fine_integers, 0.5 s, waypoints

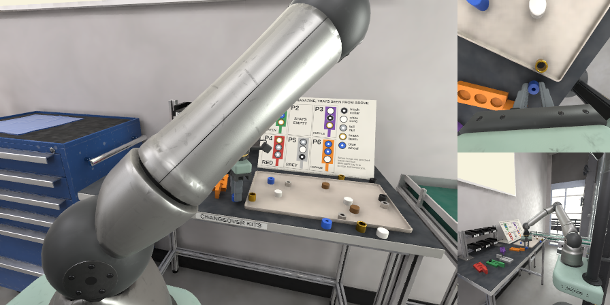R 468 -75 20, 0 0 -100, -86 -52 0, 22. Base. Camera -149 -199 385, 91 22 -35, 24 -97 1
46755,-7487,1977,27330,-15457,-50,2187,0,0,0

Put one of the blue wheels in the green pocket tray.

46818,-7188,3719,27431,-15267,19,0,-1,7,0
